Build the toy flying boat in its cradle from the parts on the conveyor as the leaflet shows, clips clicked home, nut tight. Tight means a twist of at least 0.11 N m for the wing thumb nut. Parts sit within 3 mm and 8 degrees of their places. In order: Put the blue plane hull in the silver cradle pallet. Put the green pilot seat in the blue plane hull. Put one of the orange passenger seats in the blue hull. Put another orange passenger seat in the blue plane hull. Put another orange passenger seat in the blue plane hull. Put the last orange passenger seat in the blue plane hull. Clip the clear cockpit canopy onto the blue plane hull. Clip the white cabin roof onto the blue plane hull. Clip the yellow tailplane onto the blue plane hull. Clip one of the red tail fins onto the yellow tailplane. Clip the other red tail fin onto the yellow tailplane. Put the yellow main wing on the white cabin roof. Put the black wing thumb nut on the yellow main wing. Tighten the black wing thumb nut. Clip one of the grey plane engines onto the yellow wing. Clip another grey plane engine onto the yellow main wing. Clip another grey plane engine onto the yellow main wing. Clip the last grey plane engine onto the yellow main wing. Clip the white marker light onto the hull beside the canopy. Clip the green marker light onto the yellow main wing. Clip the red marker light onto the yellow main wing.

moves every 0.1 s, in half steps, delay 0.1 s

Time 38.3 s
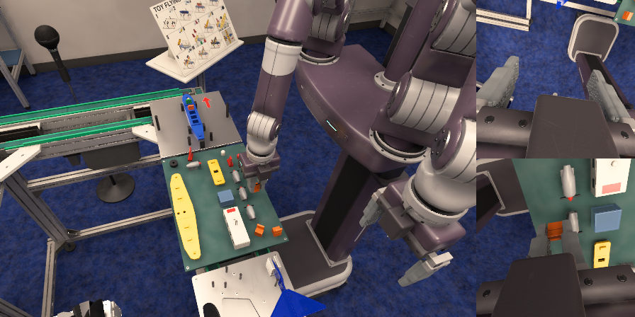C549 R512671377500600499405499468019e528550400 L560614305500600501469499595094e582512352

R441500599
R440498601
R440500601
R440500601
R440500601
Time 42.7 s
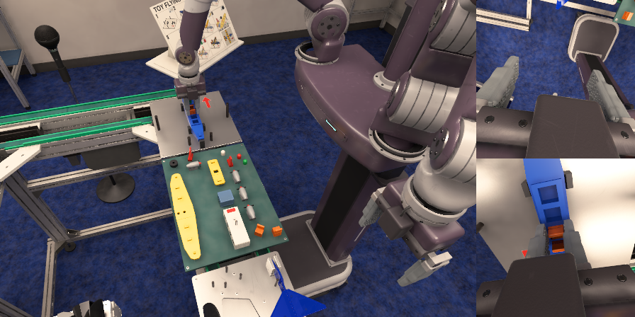C549 R462672459499600501405499469023e492552458 L560614305500600501469500595094e582512352

R517428470500506500500
R531440444500510500507
R542466420498514499500
R548488405498518499500
R551496400499518497500
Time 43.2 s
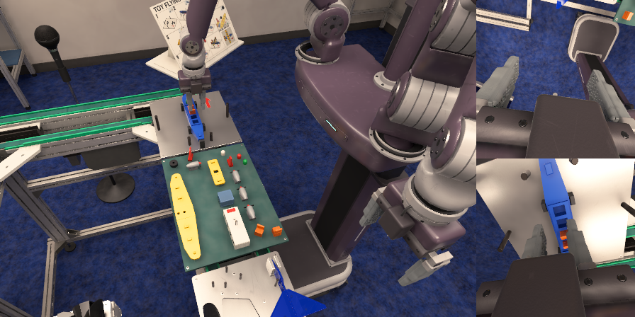C549 R468661445498600500403498477030e499542451 L560614305500600501469500595094e582512352

R552498401499518497500
R554500402498518499500
R553500399498518499500
R553500399498518499500
R553500399496518498500
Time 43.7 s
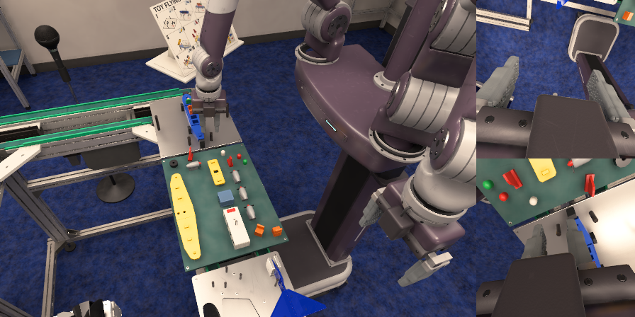C549 R482661416499600501400499495030e508540430 L560614305500600500469500595094e582512352

R552500401496520498500
R552498401499520497500
R552498401499518497500
R552500401498518499500
R552500401499518502500
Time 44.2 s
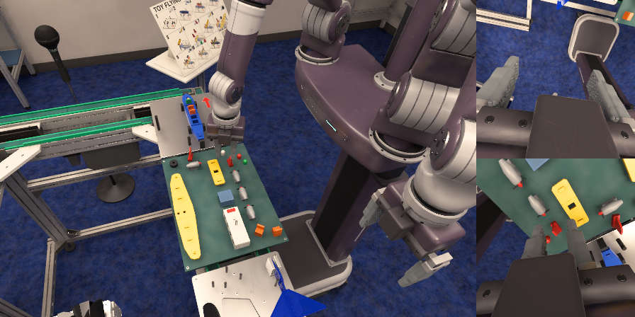C549 R495661390499600501401499512030e518542414 L560615304500600501469500595094e582512352

R552500401499518502500
R552500401498518499500
R554500402498520499500
R552500401498518499500
R552506403498518499500
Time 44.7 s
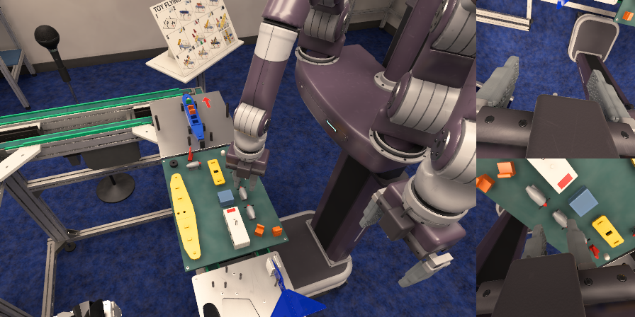C549 R507661366498600502404498527030e527546402 L560615304500600501469500595094e582512352

R552514403496518498500
R543534423496514498500
R524560456498508499500
R509566484
R503554499
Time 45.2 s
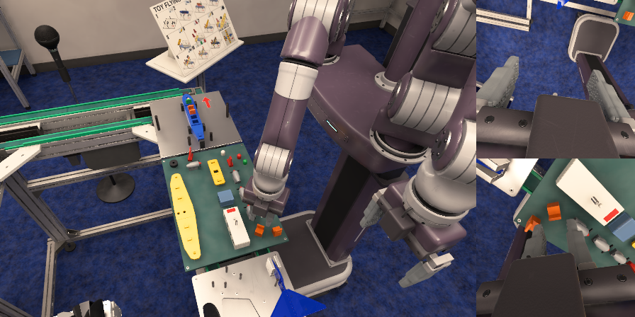C549 R517670348499600502408498538030e533559391 L560615304500600501469499595094e582512352

R501532503
R501514503
R501502503497500501500
hold
hold
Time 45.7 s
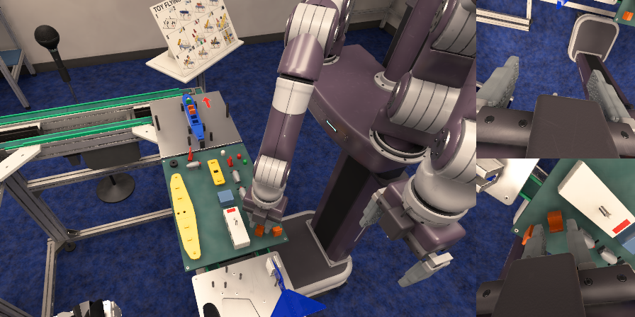C549 R517676347499600501408499538030e533565389 L560614304500600501469499595094e582512352

R501512503498502499500
R503524503
R502526505
R503518503
R501512503
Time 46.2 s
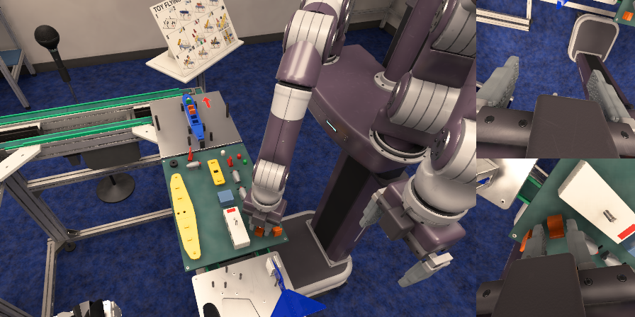C549 R517681348500600500408499539030e532569388 L560615304500600501469499595094e582512352

hold
R501500503
R501500503499500502479
hold
hold
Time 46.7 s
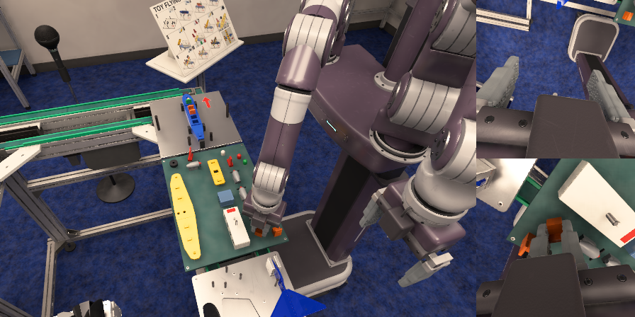C549 R517682348499600500408499539019e532570388 L560614305500600501469499595094e582512352

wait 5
R500498504
hold
hold
hold
R500472504500502500500
R497448512500508500500
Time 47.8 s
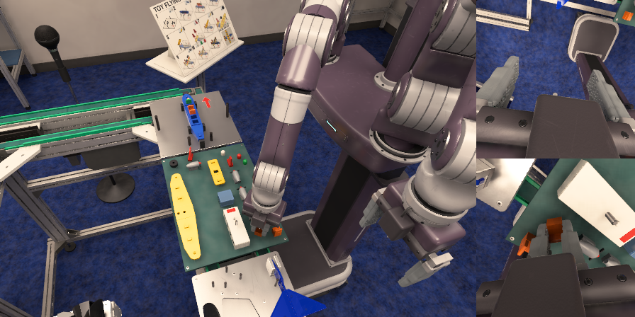C549 R517682348499600500408499539019e533568388 L560615304500600501469499595094e582512352

R486444531500520500500
R478458549501530498500
R472472560501536498500
R471486561500538500500
R472494560502540501500e474476519 Le501502498
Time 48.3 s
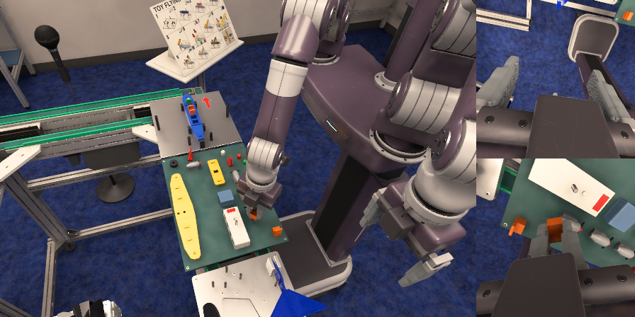C549 R512671356500600500417500556019e530558394 L560614305500600501469499595094e582512352

R472498560502540501500
R472498560502538501500
R471498561500538500500
R471498561500538500500
R472498560500538500500
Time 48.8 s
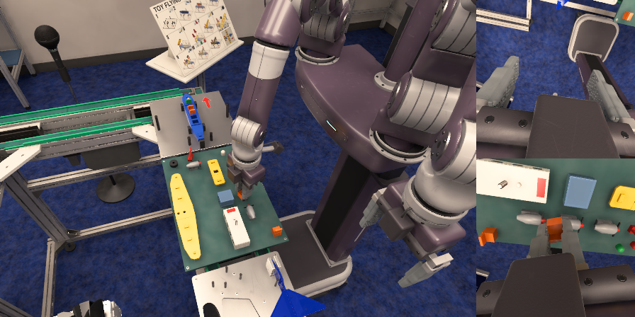C549 R505671371500600500442500582019e523552400 L560615304500600501469499595094e582512352

R472500560502538501500
R472500560502540501500
R472498560500538500500
R472498560500538500500
R473498560500538500500
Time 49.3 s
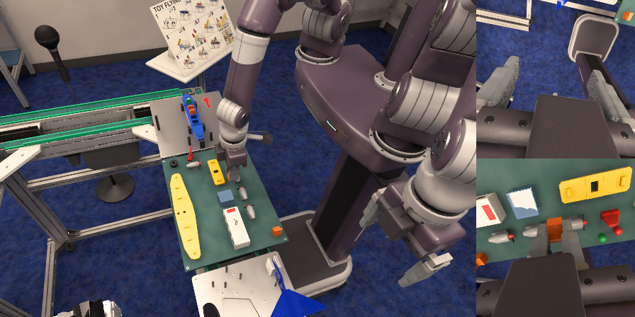C549 R497671387500600500474500597019e516550408 L560615304500600501469499595094e582512352

R473498560502538501500
R472498560502538501500
R472500560500538500500
R473500560500538500500
R473498560502538501500
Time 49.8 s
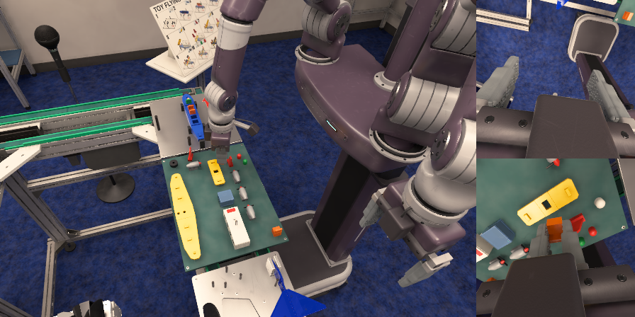C549 R489671402500600500509500600019e508548418 L560615304500600501469499595094e582512352

R472498560502538501500
R472498560502538501500
R472498560502538501500
R472498560501538503500
R472498560499538502500
